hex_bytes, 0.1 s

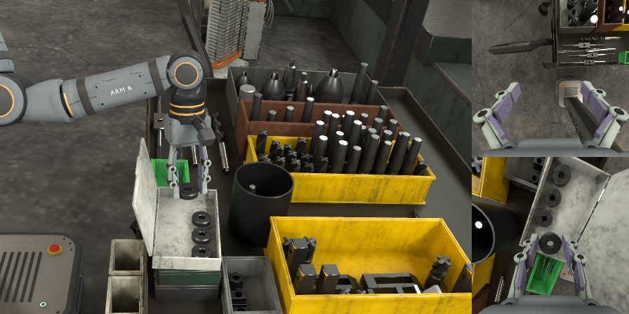R -14 653 849, 10 97 -22, -91 0 -42, 44. L -198 333 1578, 30 95 -1, 10 -4 -99, 106. Camera 793, 7 56 83, 99 -12 0

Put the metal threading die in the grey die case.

7E380186D800800800B1F800800800800800800000
